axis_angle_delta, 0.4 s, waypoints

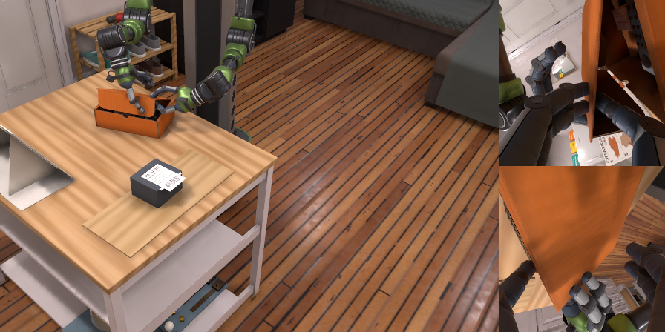R 617 -17 134, -36 39 -85, -93 -15 33, 104, tips 0 -63 145, 12 58 147, -12 58 147. L 616 18 142, 4 -100 -4, 56 5 -83, 0, tips 0 20 143, 12 2 145, -12 3 144. Base. Camera 1998 660 1051, -76 -15 -63, -24 97 6

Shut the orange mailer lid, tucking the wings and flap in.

right position: 0.3 0.0 -1.6; rotation: -0.22 0.96 0.17 0.6; gripper: 8.8; thumb: 0.0 0.9 0.1; index: 0.0 0.0 0.0; middle: 0.0 0.0 0.0
left position: 0.9 0.0 -1.5; rotation: 0.00 1.00 -0.03 8.0; gripper: 0.0; thumb: 0.0 -2.5 -1.1; index: 0.0 2.0 -1.3; middle: 0.0 1.7 -1.1
base: 0.0 0.0 0.0
